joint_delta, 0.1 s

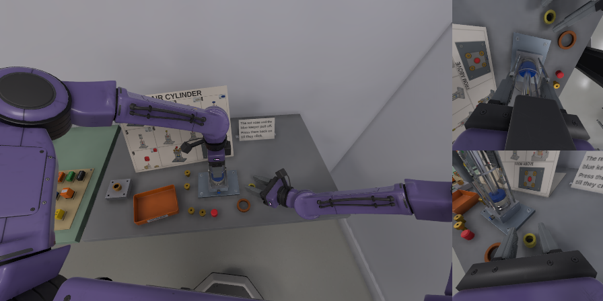R joints 93 43 40 112 -66 27 135, 481 -58 42, 50 74 -46, 83 -56 0, 44. L joints 117 21 51 98 -47 -70 3, 489 77 129, 0 0 -100, -98 -19 0, 57. Torso joints 821. Base. Head 6 51. Camera 125 8 681, 62 6 -78, 10 -99 0

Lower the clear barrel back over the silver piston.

L501499499500501500502515 B500500500
